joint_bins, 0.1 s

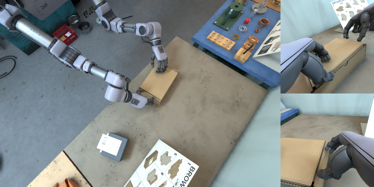R joints 44 -8 56 23 -60 17, 718 -78 87, -1 62 -78, 100 -6 -7, 59, tips 15 10 125, 24 84 125, 5 84 125, -11 40 66, -27 38 59. L joints 32 -7 80 25 -69 -12, 661 98 97, 7 -40 -91, -93 31 -20, 38, tips 14 -23 123, 23 -73 125, 5 -79 124, -15 -89 121, -33 -73 110. Torso joints 445. Base. Camera 866 -289 802, -24 26 -93, 81 58 -5

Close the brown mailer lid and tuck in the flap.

127 128 129 128 128 128 156 128 128 128 128 128 128 128 128 128 128 128 128 128 128 128 127 128 128 128 129 127 60 128 127 128 128 128 128 128 128 128 129 129 128 128 128 128 128 128 128 128
